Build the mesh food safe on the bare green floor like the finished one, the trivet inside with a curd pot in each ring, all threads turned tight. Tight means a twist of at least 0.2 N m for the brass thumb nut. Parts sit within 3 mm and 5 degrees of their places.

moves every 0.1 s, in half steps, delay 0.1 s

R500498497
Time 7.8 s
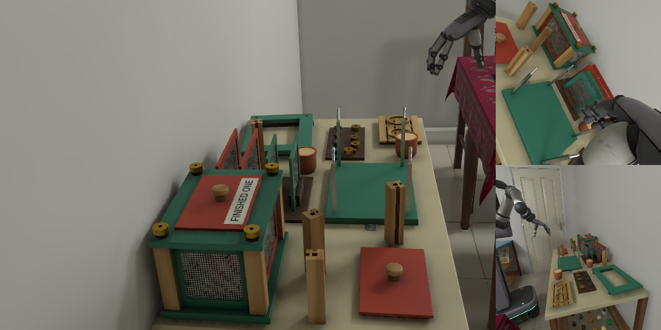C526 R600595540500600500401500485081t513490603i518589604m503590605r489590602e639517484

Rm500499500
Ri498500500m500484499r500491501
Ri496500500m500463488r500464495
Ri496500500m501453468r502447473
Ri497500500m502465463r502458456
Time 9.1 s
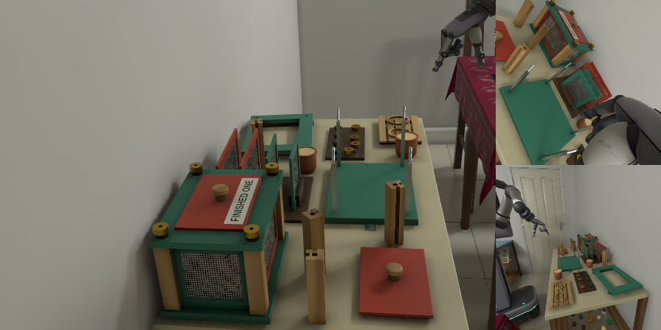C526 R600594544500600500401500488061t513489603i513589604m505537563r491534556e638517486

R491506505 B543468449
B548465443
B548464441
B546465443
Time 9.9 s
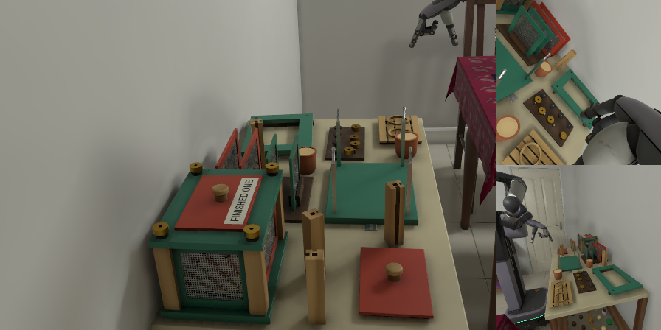C526 R602596595500600499402500518061t513489603i513589604m505537563r491534556e622517528

hold
hold
hold
hold
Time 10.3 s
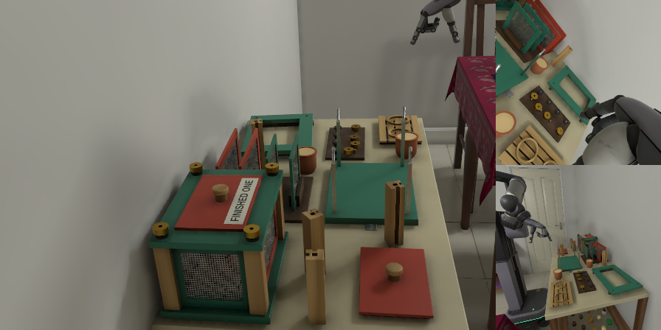C526 R603595594500600500402500519061t513489603i513589604m505537563r491534556e622517528

hold
hold
hold
R498504501501508502500t500501500i500499500
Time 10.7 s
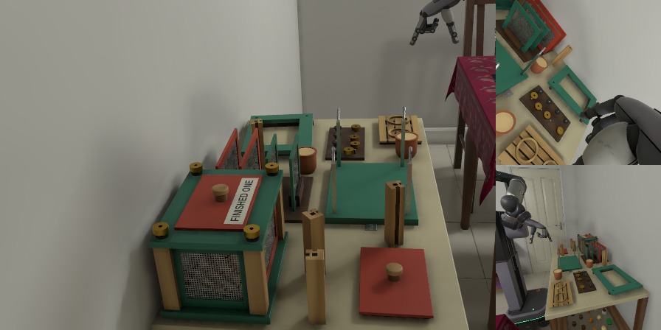C526 R603595595500600500402500519061t513489603i513589604m505537563r491534556e622517528

R496514508501518502500t500505501i500496501m500500499
R491526515500530503500t500502501i500498501
R489532519500538503500t500502501i500498501
R489536521501542504500
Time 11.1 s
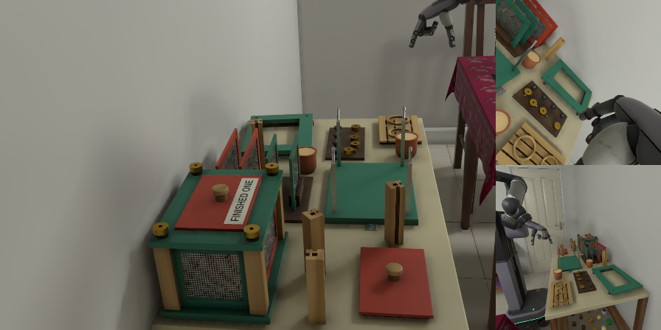C526 R602599597499600500406499533057t513492604i513586605m505537562r491534556e620518529

R487536523501544504500t500503501i500497501
R487538523499546506500t500507502i500494502r500500499
R487538523499546506500t500503500i500498500r501500500
R487538523499546506500t500507501i500493501
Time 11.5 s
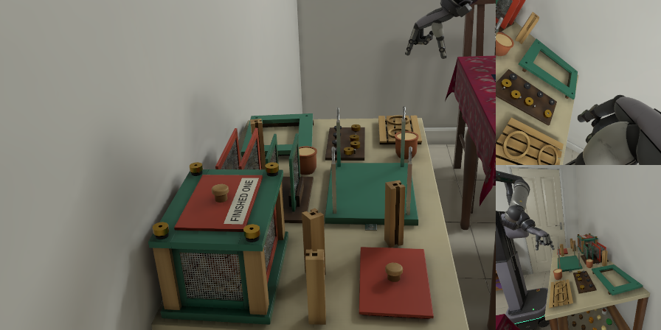C526 R600605601496600500416497554050t513497605i513582606m505537562r491534555e617520530

R487538523499546506500t500519502i500482502m501500497r500500498e487516510
R487538523499546506500t500500498i500500497m500500501r499500500
R487536523499544506500t500500499i500500499m500500501
R487536523499544506500t501510499i501490499m500500499r500501499
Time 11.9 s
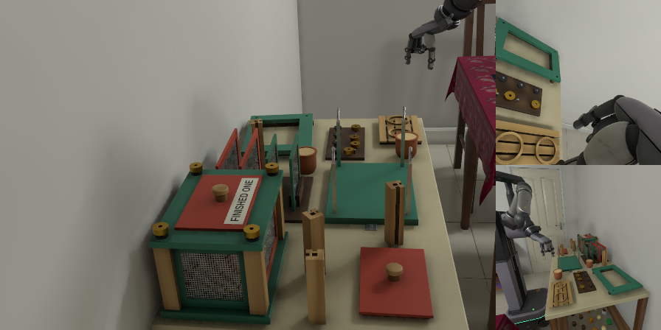C526 R597613606492600501437494577039t513504605i513575606m505537562r491533555e614524532

R487536523498544507500t500496497i500502495m500500501r500500501
R487538523496546505500t500496493i500504493m500500501
R487538523496546505500t500499499i500503500m500500501r501500500
R487538523496546505500t499495498i499505498r501500500
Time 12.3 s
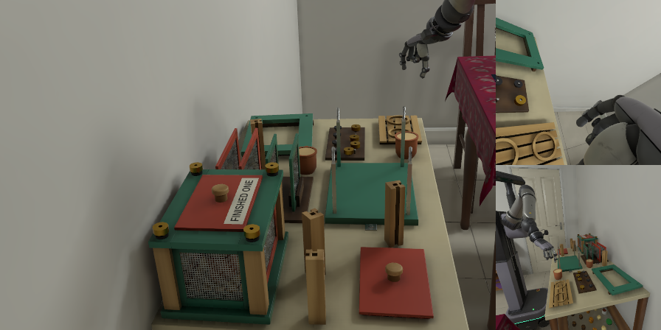C526 R595619610490599501457494590038t513504602i513573601m505537562r491534555e611527533

R487536523498544507500t499500495i499499494
R487536523498544507500t500498494i500500493r500500501
R488536524496544505500t500502494i500498494
R488540524495544506500t500503494i500498496
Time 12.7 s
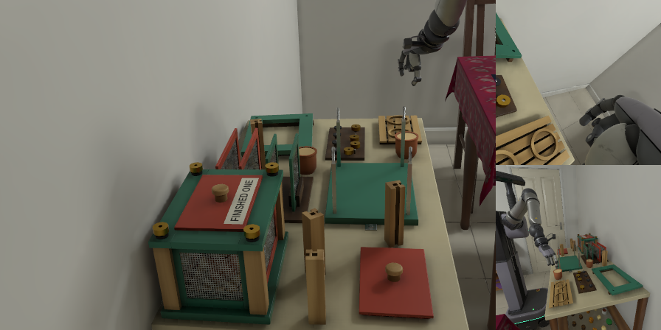C526 R593625614487599502483495598038t513504598i513573596m505537562r492534556e608532536

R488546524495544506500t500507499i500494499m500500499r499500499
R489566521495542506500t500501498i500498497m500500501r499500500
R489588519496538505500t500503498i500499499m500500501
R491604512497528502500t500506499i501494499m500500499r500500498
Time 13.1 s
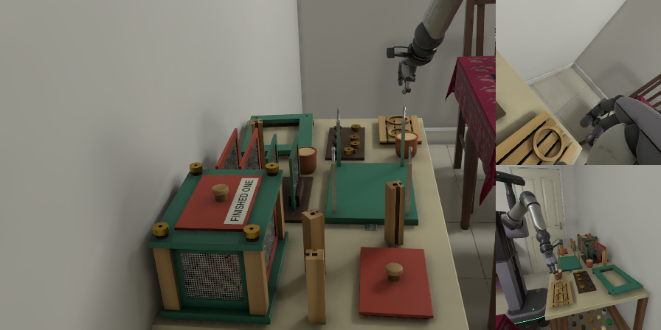C526 R591637619484599503512499599031t513509594i513569592m505537563r491534556e609541544

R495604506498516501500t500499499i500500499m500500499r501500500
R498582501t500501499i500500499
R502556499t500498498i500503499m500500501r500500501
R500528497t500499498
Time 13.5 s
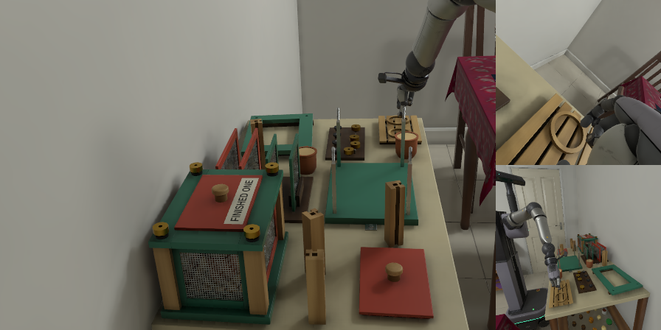C526 R590653620483599503519500598029t513511592i513568592m505537562r492534555e603556545

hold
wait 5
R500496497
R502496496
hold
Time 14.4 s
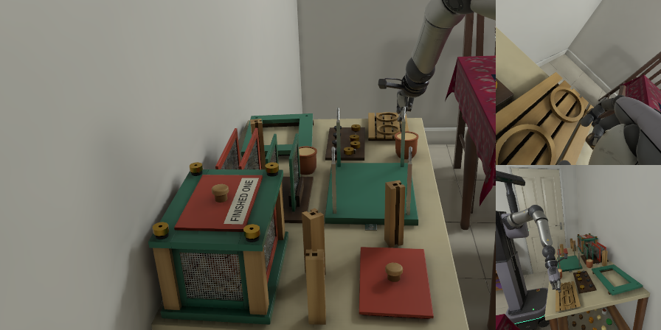C526 R590654620483599503519500598031t513509591i513569592m505537562r492534555e602557545

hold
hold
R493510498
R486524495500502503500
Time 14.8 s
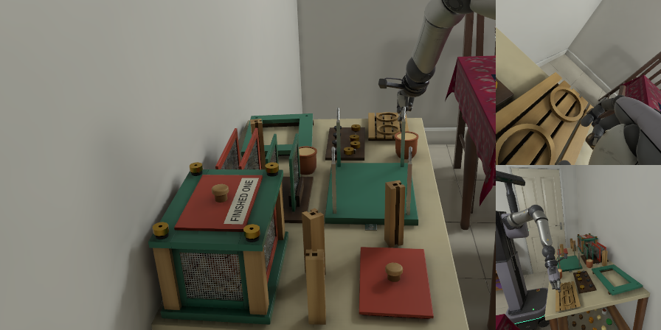C526 R590655620483599503519500598031t513509591i513569592m505537562r492534555e602558544

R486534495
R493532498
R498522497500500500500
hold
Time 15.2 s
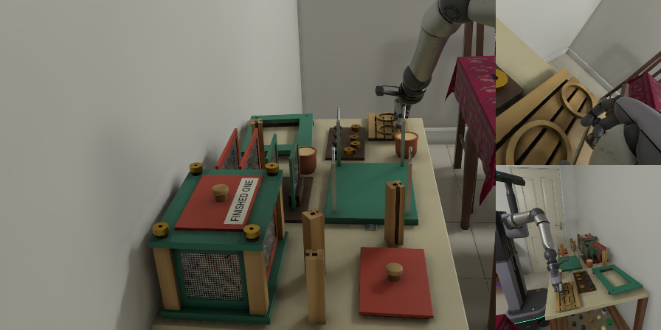C526 R588660620482598503520500598031t513509591i513569592m505537562r492534555e601562545

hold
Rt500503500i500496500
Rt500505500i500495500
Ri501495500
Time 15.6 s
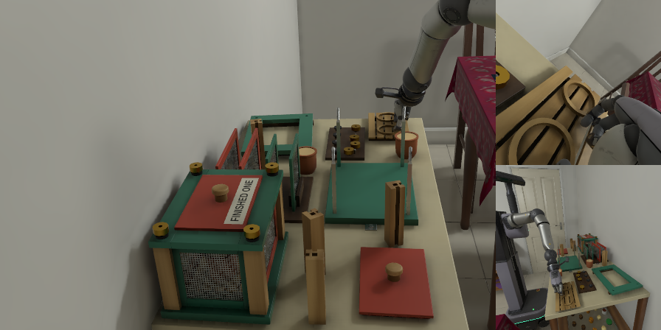C526 R588661620482598503520500598027t514512591i513566592m505537562r492534555e601563545

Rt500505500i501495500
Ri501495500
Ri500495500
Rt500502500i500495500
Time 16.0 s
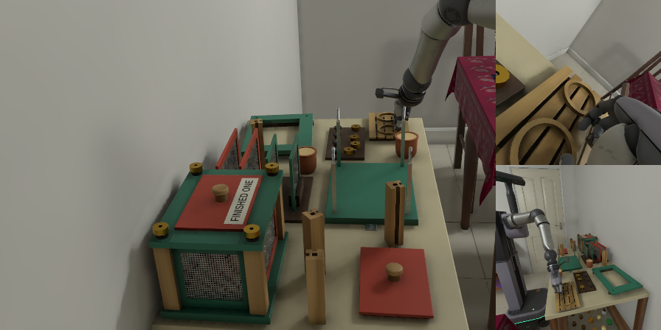C526 R588661620483598503520500598019t514517591i514559592m505537562r492534555e601563545

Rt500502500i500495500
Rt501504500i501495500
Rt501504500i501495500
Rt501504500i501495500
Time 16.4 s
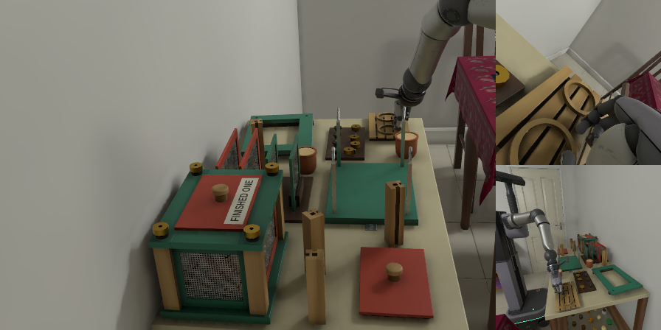C526 R588661620483598503520500598012t514520591i515554592m505537562r492534555e601563545

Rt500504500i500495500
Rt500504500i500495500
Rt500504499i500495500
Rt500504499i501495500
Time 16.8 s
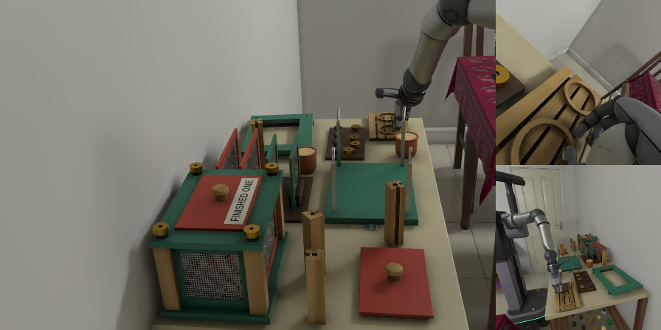C526 R588661620482598503520500598006t515524591i515548592m505537562r492534555e601563545

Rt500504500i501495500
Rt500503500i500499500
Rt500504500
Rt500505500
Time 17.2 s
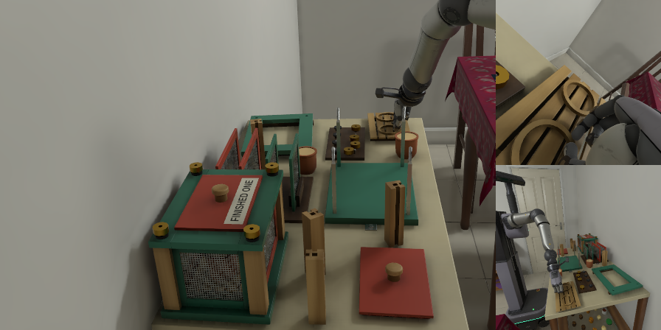C526 R588661620482598503520500598001t515528591i516546593m505537562r492534555e601563545

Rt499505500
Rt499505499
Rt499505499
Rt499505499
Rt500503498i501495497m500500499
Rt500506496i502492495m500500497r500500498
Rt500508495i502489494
